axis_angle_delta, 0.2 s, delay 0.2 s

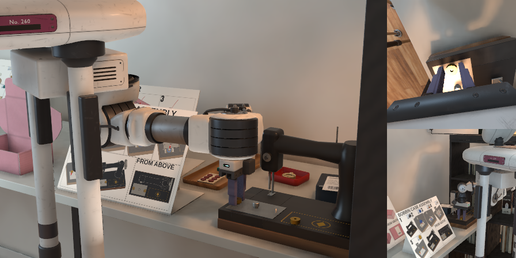R 563 -58 923, 0 0 -100, 91 42 0, 32. Base. Camera -306 -1258 1505, 50 82 -26, 85 -52 0

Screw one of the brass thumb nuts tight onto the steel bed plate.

position: 0.0 0.0 0.0; rotation: 0.00 0.00 1.00 18.4; gripper: 0.0
base: 0.0 0.0 0.0
